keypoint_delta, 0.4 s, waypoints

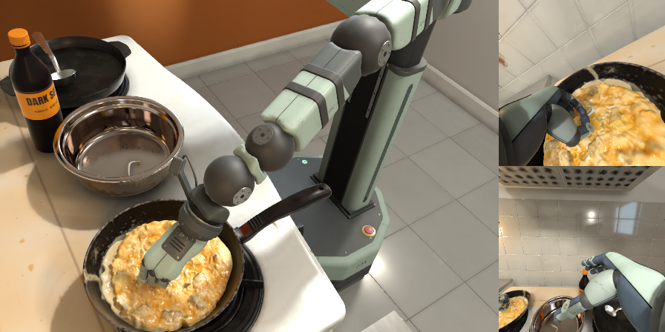R -92 304 834, -4 57 -82, -95 -28 -15, 81, tips 13 -10 103, 18 89 104, 3 90 105, -11 90 102. L -91 640 381, -20 97 15, 58 -1 81, 0, tips 15 -31 90, 16 -44 91, 5 -36 57, -8 -35 51. Camera 695, 6 72 69, 100 -8 0

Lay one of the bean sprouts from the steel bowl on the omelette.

R500500500500500500500500500 L499497500503500503498500496t500501500i500499500m500500501r500500500
